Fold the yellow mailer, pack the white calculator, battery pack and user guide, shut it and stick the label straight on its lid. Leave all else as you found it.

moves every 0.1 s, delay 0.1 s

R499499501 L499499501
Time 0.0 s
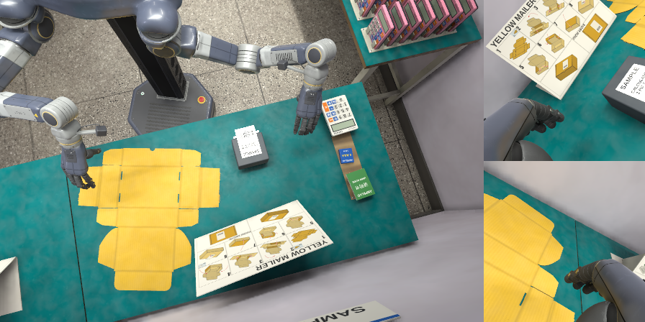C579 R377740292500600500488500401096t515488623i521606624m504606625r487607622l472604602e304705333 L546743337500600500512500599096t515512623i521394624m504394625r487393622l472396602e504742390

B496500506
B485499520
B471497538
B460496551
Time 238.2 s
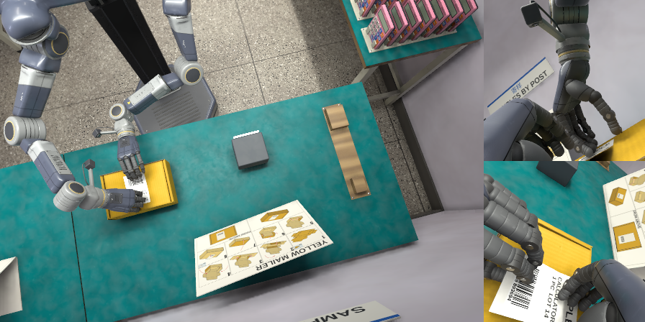C579 R397767270487599500599513499046t516516625i521576625m504577625r488578622l473580610e325728320 L399765289524550417483586547021t515474624i521438625m504438625r488438622l472435610e448759389

Rm500503502 Lt499500500
Lt500499500
Lt500498500
Ri500505500 Lt500498500
Rm500504501 Lt500498500
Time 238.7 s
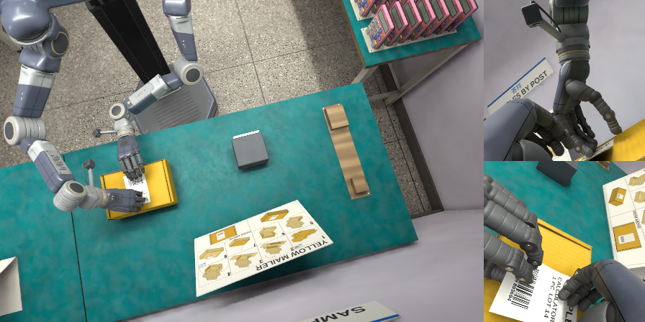C579 R397767270487599500599513499046t516516625i521577626m504577626r488578622l473580610e325728320 L399765289524550417483586547020t515473625i521438625m504437626r487437622l473435610e448759389

Lt500498500
L501500499
hold
Lt500499500
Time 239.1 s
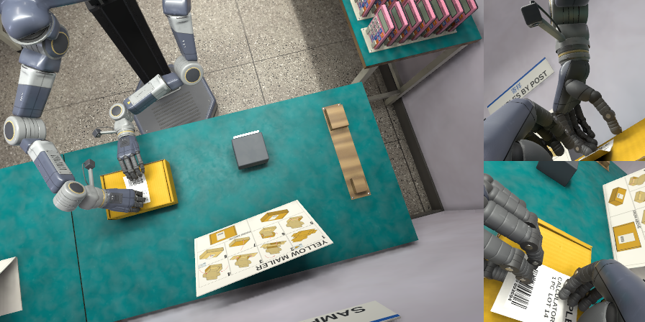C579 R397767270487599500599513498047t516516625i521578625m504577625r488578622l473580610e325728320 L399765289524550417483586547018t515471624i521438625m504437626r487437622l473435610e448759389

hold
hold
L499497506
Ri501503501 L498495513
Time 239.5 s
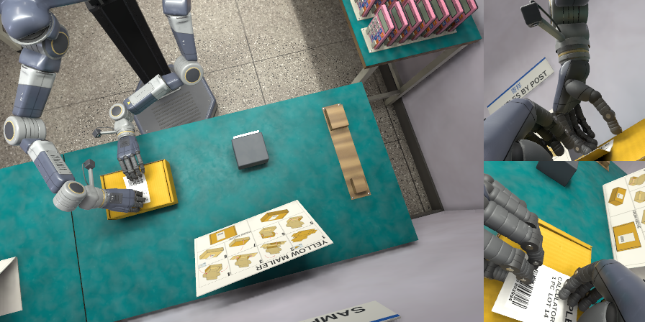C579 R397767270487599500599513498047t516516625i521578625m504577625r488578622l473580610e325728320 L399765289524550417483586547018t515470625i521438625m504437626r487437622l473435610e448759389

L498493521499500500500
L502491529500501500500
Ri499504500m499505501 L517486529504503501500t498497498e520514528
R498505502i498504500 L533481525509504501500t497497498e525515538
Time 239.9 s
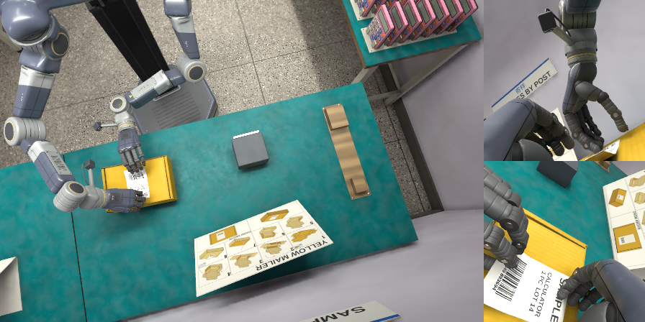C579 R397767270487599500599513499047t516516625i522577626m504578626r488578622l473580610e325728320 L401763297524551418483586549020t517473625i521438625m504437626r487437622l473435610e450761393

R497505508 L540480519513505502500t498497499
R495505515m500502501e490503507 L539483512515507502500
R494506520i500501501m501501501e488505509 L536485509515507502500
R494506523m501500501e489507510 L533485509515507501500
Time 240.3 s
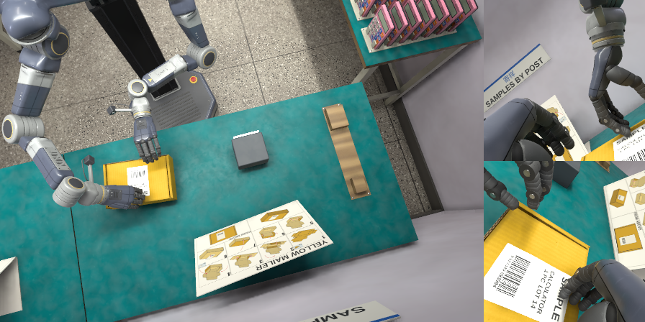C579 R396767273487599499599513498050t516516625i520580625m502581626r488578622l473580610e323728322 L417756304515568428486574566016t515469624i521438625m504437626r487437622l473435610e458767410

R494506525i501499500m502498500e490508510 L532486509515507501500
R493507524m502497500e491507510 L532487508515507502500
R493507524m503497500 L532488507515508502500
R493507524i501499500m503496500 L528490507515508501500
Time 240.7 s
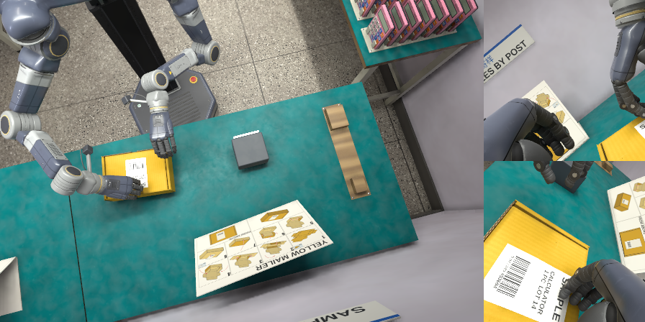C579 R394767281488599499599512497049t516516625i520579625m502580626r488578622l473580610e318731326 L431751308506582444492557582016t515469624i521438625m504437626r487437622l473435610e462767413

R493507525i501499500 L516494506510505501500
R492507523i501499500m503496500
R485507512m503497500
R479506498m503497500
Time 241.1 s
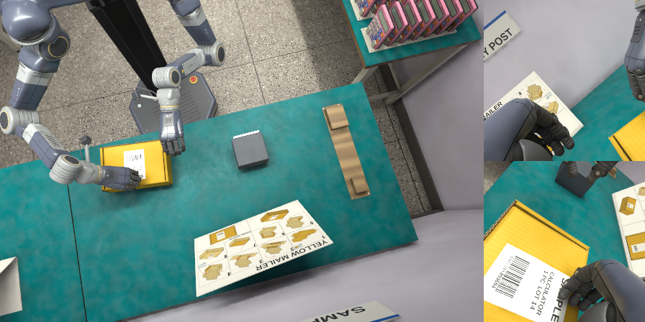C579 R392767289488599499599512497047t516516625i521578625m503579625r488578622l473580610e314734331 L437749310502588453496547588016t515469624i521438625m504437626r487437622l473435610e468765409

R484506484m503495500
R495506474i500497501e508489485
R503506470i499497501m499501500e513487481
R505505469m499502500e516488481
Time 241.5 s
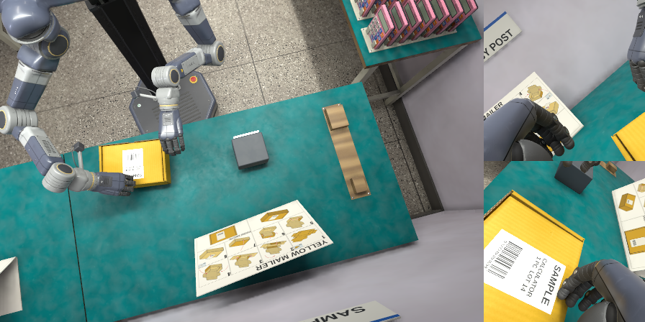C579 R388767282488599500599512499044t516516625i523575625m506575625r488578622l473580610e314733330 L437749310502588453496547588016t515469624i521438625m504437626r487437622l473435610e468765409

R506505470i498503501m498502500e517489482
R509504473i498505501
R517502486i498506501
R524498500i500502500
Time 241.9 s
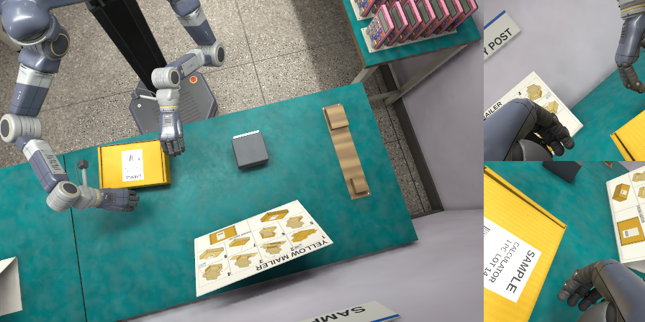C579 R392769270486599501599514499046t516516625i521576626m504577625r488578622l473580610e321728322 L437749309502588453496547588016t515469624i521438625m504437626r487437622l473435610e468765409

R526498510
R522498515
R510500521
R499500526e487507510
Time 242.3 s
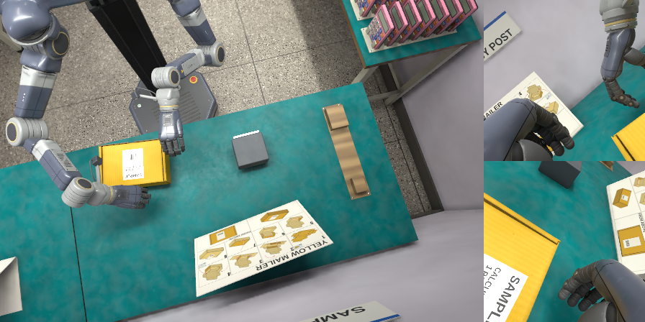C579 R402768274486599500599514499046t516516625i521578626m504577625r488578622l473580610e326728320 L437749310502588453496547588016t515469624i521438625m504437626r487437622l473435610e468765409

R493500529e483507513
R492500530e485509514 L500499501
R492501531i501499499e486509514
R493501529i501498499
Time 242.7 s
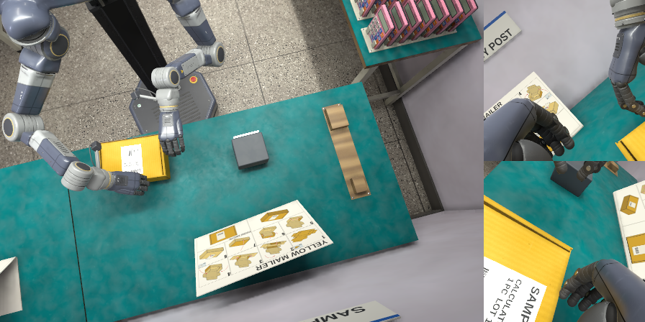C579 R399769287486599500599514498047t516516625i520579626m504577625r488578622l473580610e318733327 L437749309502588453496547588016t515469624i521438625m504437626r487437622l473435610e468765409

R496501519i501497499
Ri501497500
hold
hold
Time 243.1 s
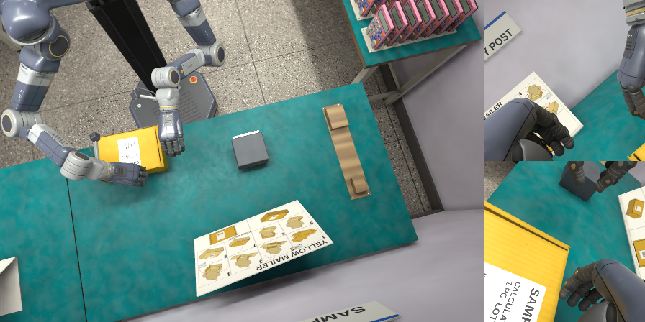C579 R398769292486599500599514498047t516516625i521578625m504577625r488578622l473580610e316734329 L437749310502588453496547588016t515469624i521438625m504437626r487437622l473435610e468765409

R496479500t499492500i501507500m500509500r500508500l500508500 Lt500509500i500491500m500491499r500491500l500491500
R491460499500500500500t499483500i501518500m500517500r500516500l500513498 Lt500518500i500482500m500486499r500483500l499484500
R479461494500501497500r500515500 Lt500520500i500480500m500481500r501484500l500484500
R466473488500503495500i499509500l500507497e479492511 Lm500486500r501487500l501489499
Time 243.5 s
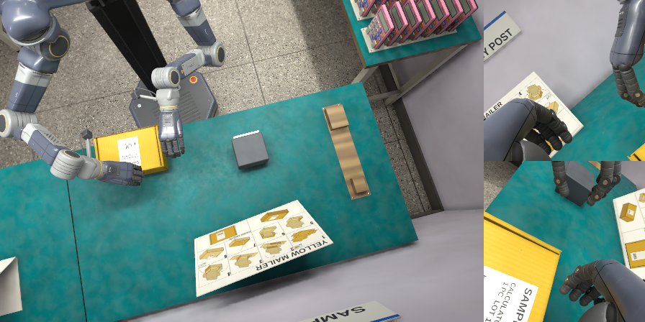C579 R393757291488599500599512498075t515502625i522593625m504592625r488592622l473591609e314730328 L437749310502588453496547588046t515484624i521422625m504424625r487423622l472421610e468765409

R457482485499504493500 Lr500493500l501494499
R454488484499504492500 Li500498500m500497500l500495500
R454493483499504492500 Lr500498500l499497500
R454495483499505492500e485503519 Lr500499500
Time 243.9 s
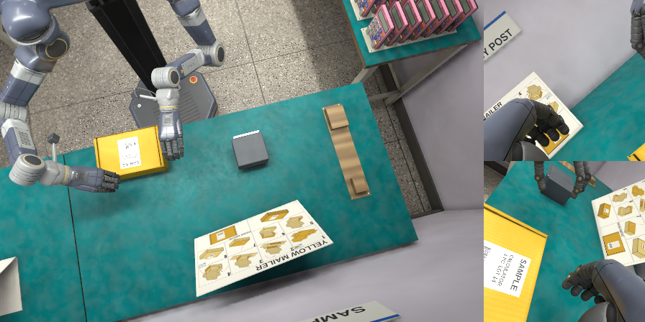C579 R376751284498600499600502492080t514499625i521595625m504594625r488595622l473592608e306730335 L437749310502588453496547588059t514490624i521416625m504416625r487416622l473413609e468765409

R454496483499505492500
R454496483499505491500
R454498483500505491500
R457499484500505492500
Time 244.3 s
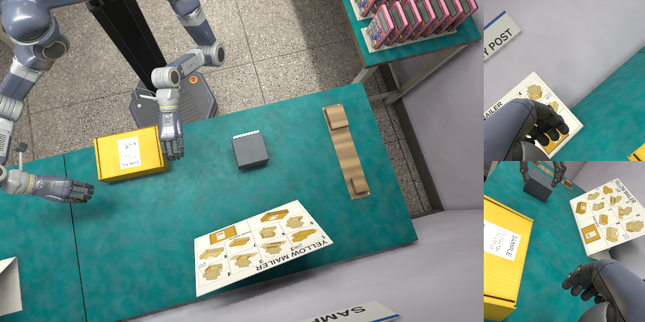C579 R356750276512599498598488485080t514499625i521595625m504594625r488595622l473592608e301732343 L437749310502588453496547588060t514490624i521416625m504416625r488415622l472413609e468765409

R474499491499503496500e496497503
R492499498e497496501
hold
hold
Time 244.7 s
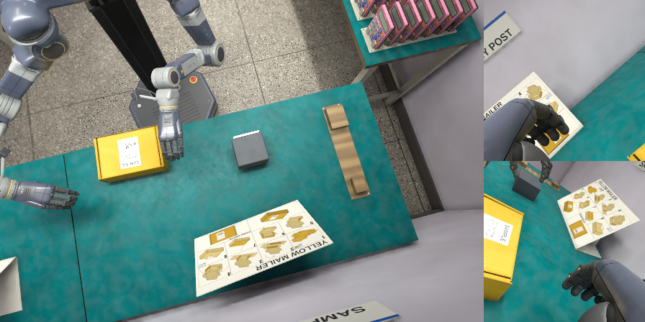C579 R347750272517598497597483481080t514499625i521595625m504594625r488595622l473592608e299732345 L437749309502588453496547588060t514490624i521416625m504416625r488415622l472413609e468765409

R501499501500500500500
hold
hold
L500499502
hold
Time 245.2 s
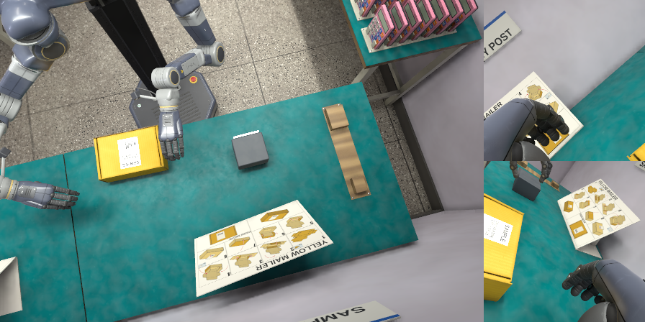C579 R347750272517598497597483481080t514499625i521595625m504594625r488595622l473592608e299732345 L437749310502588453496547588060t514490624i521416625m504416625r488415622l472413609e468765409

hold
hold
R507500503500499502500t501507500i500492500m500492500r500492500l499490501 L480504509501497500500
R514502505500498504500t501511500i500489500m500488500r500488500l499488501 L460508518502494500500
R516502506500498504500t500510500i500489500m500488500r500489500 L453509523503494500500e487499486
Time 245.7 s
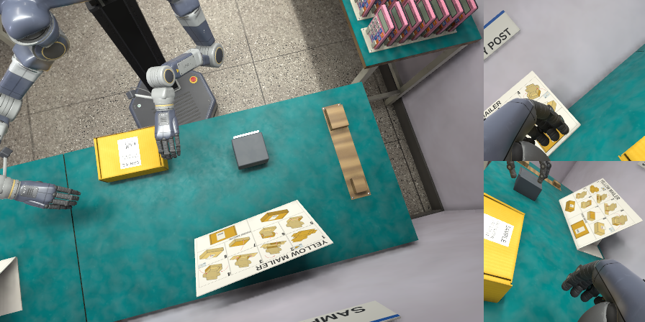C579 R349750273515599497597485482072t515503625i521590626m504590625r488590622l473587609e299732345 L431750312504589454494546589060t514490624i521416625m504416625r488415622l472413609e467765408

R516502506501498504500t500510500i500490500m500494500r500490500 L455510524503495500500e488498484
R517502506501497504500t500508500i500495500m500495500r500495500l500499500 L457510525502495500500e486498485
R517501505500497504500t500503500i500496500m500496500r500496500 L457511526502496500500
R516501505500498504500t500503500 L459512528502497500500
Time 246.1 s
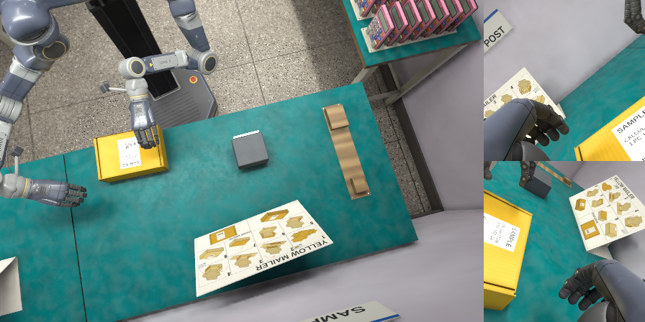C579 R356752275509600499599491486050t515514625i521579626m504580625r488579622l473580609e301732343 L411755322507590458486543589060t514490624i521416625m504416625r488415622l472413609e460765403

R516502506500498504500i500497500m500499500 L459512530502497500500
R517502506500498504500t500510498i500494499m500498499 L461512531
R517502505500498504500t500501500i501500500m500499500 L462512532
R516501505500498504500i500502500m499500500e503495492 L464512534
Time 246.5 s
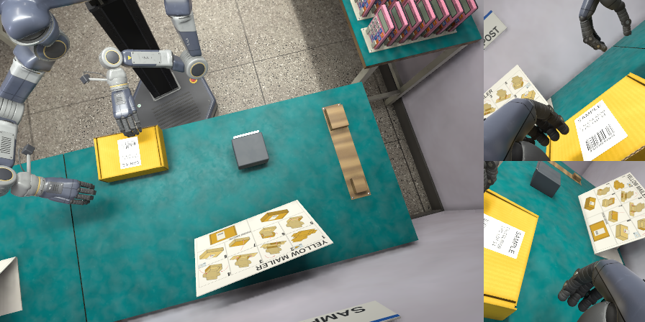C579 R363753277502600499599498489040t515521624i521574625m504577625r488578622l473580609e303731339 L391761337509591460483541590060t514490624i521416625m504416625r488415622l472413609e449764397

R516501506500498504500m500501500e503494492 L467513533
R516502506500498504500t500498500i500501500 L478525525
R517502505501497504500 L490537514
R517502505501498504500 L498539503e509507516
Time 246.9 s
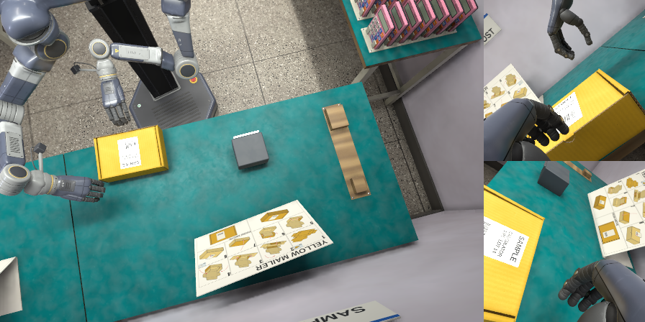C579 R370754279496600500600504493046t515517625i521577625m504577625r488578622l473580609e305729335 L381772348509591460483541590060t514490624i521416625m504416625r488415622l472413609e445765401

R517502505500498504500 L502532493500500501500e510504511
R516502505500498504500 L504519484e507501503
R516502505500498504500 L505506478
R516502506500497504500 L506500475
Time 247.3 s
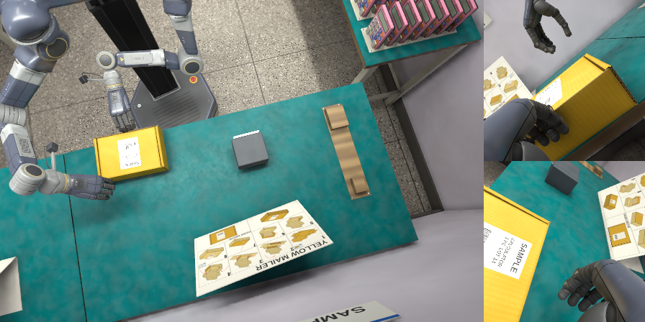C579 R376755280490600500599510496046t515516624i521577625m504577625r488578622l473580609e308728332 L382781343508591460483541590058t514490624i521416625m504418625r488415622l472413609e448766403

R515502505500498504500 L506499473500499500500
R510501503500499502500 L506498472500498500500m500496500
L506498472m500495500
L506498473500498500500
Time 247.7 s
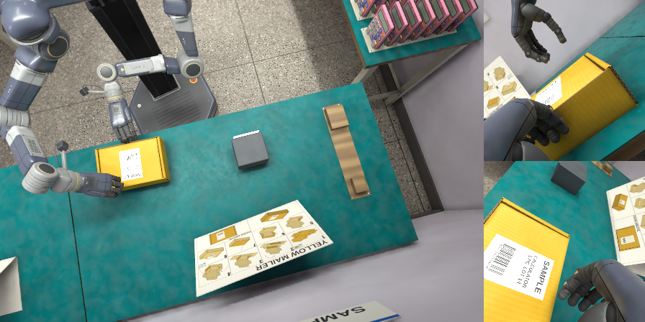C579 R381756281486599500599514498046t515516624i521577625m504577625r488578622l473580609e311727329 L384781331509591460482541589058t514490624i521416625m504419625r488415622l472413609e448764399

L505499476500497500500m500494501
L503499485
hold
Lm501496500
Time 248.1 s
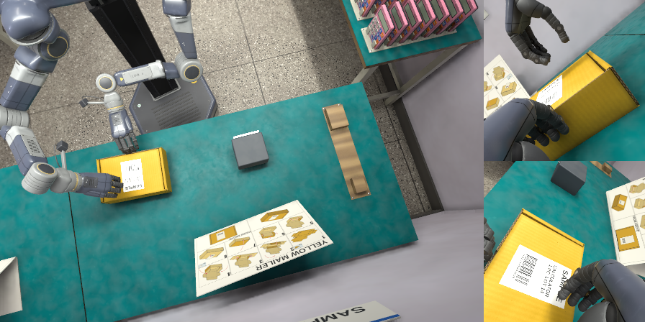C579 R381756281486599500599514498046t515516624i521577625m504577625r488578622l473580609e311727329 L386781323511591461479541589060t514490624i521416625m504416626r488415622l472413609e447762394

hold
R502501502
R512513503500502500500
R523524505500504500500 Lm500498500
R521522505500504500500e508509499
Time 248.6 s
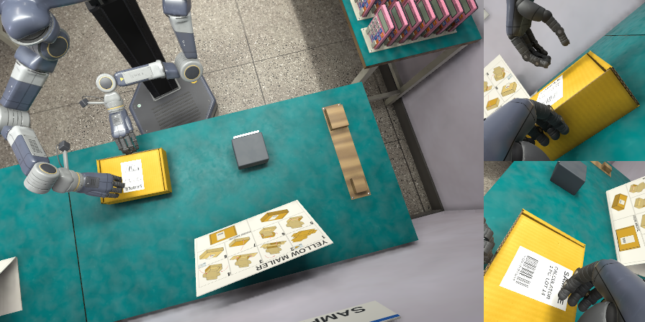C579 R383758282486599501599514497046t515516624i521577625m504577625r488578622l473580609e312728329 L386781323510591461479541589061t514490624i521416625m505414625r488415622l472413609e447762394

R513516504 Lm500499500
R507512502
R505510504 Lm499500500
R501506512
